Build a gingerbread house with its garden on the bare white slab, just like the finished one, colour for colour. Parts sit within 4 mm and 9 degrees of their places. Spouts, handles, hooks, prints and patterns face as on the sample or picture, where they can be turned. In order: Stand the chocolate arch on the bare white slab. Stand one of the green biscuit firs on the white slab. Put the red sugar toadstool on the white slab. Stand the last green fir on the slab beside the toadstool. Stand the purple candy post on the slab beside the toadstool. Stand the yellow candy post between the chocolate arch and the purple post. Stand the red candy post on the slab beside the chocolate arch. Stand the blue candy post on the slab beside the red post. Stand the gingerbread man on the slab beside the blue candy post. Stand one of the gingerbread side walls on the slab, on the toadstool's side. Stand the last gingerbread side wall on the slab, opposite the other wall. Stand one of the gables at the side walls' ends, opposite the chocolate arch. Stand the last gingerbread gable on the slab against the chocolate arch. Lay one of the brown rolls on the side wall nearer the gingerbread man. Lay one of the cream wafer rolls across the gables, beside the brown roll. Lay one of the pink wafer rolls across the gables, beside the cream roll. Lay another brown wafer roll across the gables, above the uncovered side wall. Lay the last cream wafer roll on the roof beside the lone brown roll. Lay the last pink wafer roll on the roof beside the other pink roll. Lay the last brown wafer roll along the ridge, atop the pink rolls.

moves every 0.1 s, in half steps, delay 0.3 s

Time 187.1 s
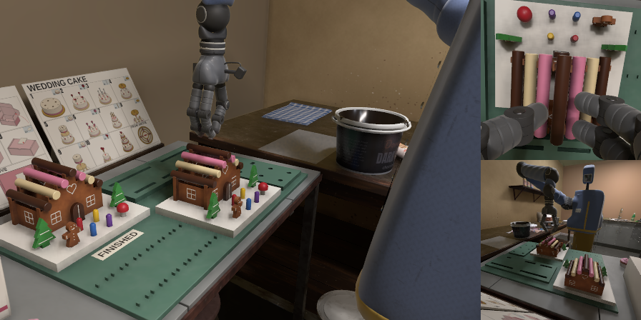C521 R483572496499600498454498411024t500476677i515523678m485523678e576457544

R577472455t500473500i500527500m500527500e552452484
R576478457500500497500t500473500i500528500m500528500e549474495
R567482461500500497500t500474499i500528499m500528499e541490502
R548486473t500473499i500526499m500526499e529496504
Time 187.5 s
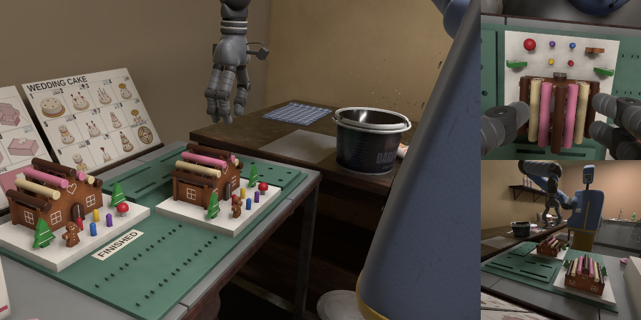C521 R497562488499600500454499411067t500454677i515544679m485544678e587446542

R530492483t500478500i500525499m500525499
R512496490t500484500
R503498495
Rt500496500
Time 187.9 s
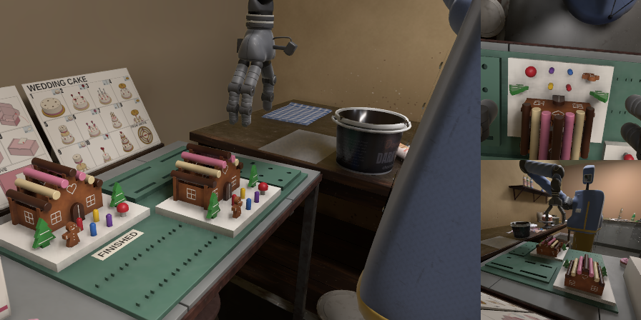C521 R509558482499600500454500411134t500421677i515577678m485577678e596442541

hold
hold
hold
hold
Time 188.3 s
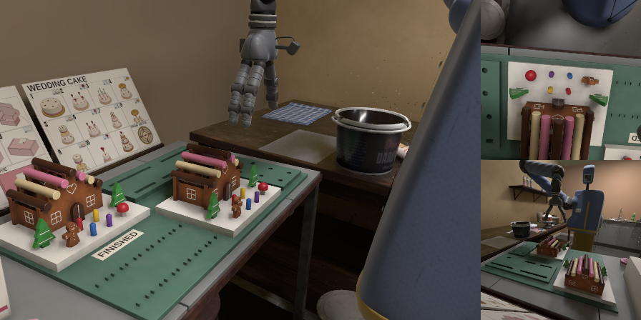C521 R510558481500600500454500411152t500409677i515590678m485590678e596441541

hold
hold
hold
hold
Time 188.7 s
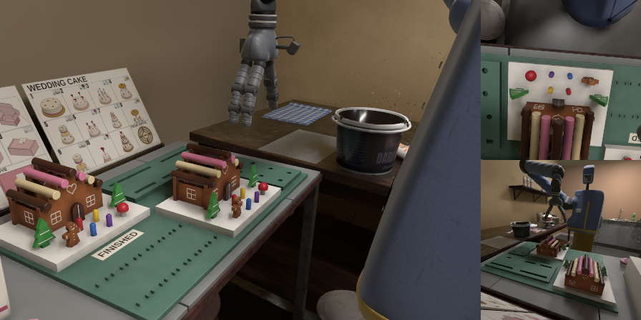C521 R510558481500600500454500411152t500408677i515590678m485590678e596441541

hold
hold
hold
hold
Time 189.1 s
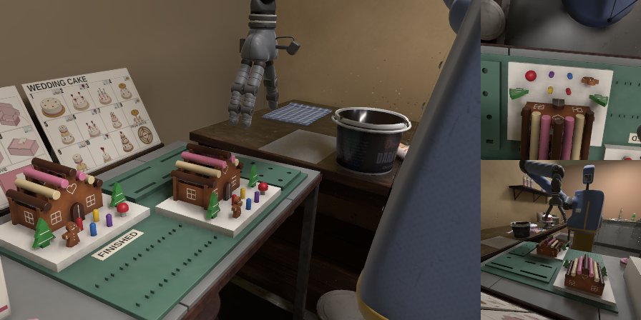C521 R510558481500600500454500411152t500408677i515590678m485590678e596441541

hold
hold
hold
hold
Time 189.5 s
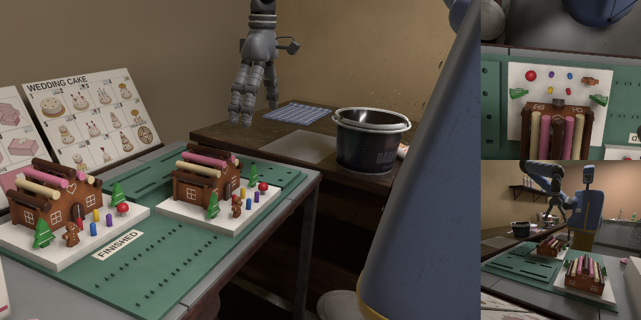C521 R510558481500600500454500411152t500408677i515590678m485590678e596441541

done
